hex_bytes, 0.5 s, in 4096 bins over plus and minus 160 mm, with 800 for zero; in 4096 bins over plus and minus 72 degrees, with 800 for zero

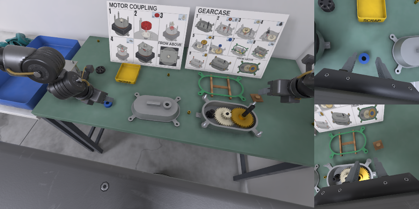R 425 439 337, 4 86 50, 100 0 -9, 41. L -235 531 381, 21 88 42, 90 0 -44, 55. Base. Head 11 57. Camera 595, 0 84 54, 100 0 0

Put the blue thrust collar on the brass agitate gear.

800800800800800800A0F7077D59AF81180880880D800800800800800
